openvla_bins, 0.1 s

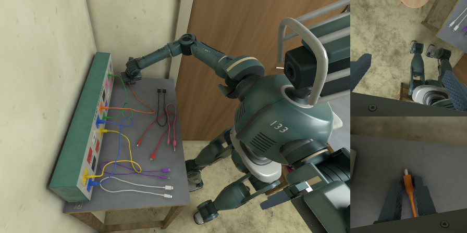R -283 -212 1066, -34 19 92, 89 -25 38, 20. L 182 197 262, -15 63 76, -34 -76 56, 110. Base. Camera 740, 15 -63 -76

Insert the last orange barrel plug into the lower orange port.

128 128 128 128 128 128 0 128 128 128 128 128 128 255 128 128 128
